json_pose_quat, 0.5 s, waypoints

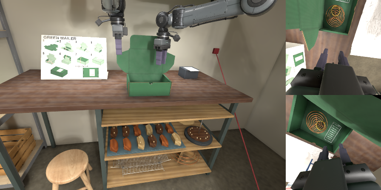R 299 -26 176, 0 -2 -100, 68 -74 2, 36. L 295 205 226, 0 -4 -100, -100 1 0, 36. Base. Camera -452 206 336, 89 -17 -43, -16 -99 6
{"right": {"position": [0.299, -0.026, 0.176], "rotation": [0.011, 0.932, 0.362, -0.007], "gripper": 0.036}, "left": {"position": [0.295, 0.205, 0.226], "rotation": [0.015, 0.704, -0.710, 0.012], "gripper": 0.036}, "base": [0.000, 0.000, 0.000]}

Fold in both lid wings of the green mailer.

{"right": {"position": [0.304, -0.114, 0.225], "rotation": [0.003, 0.803, 0.596, -0.012]}, "left": {"position": [0.344, 0.205, 0.243], "rotation": [0.011, 0.706, -0.708, 0.006]}}
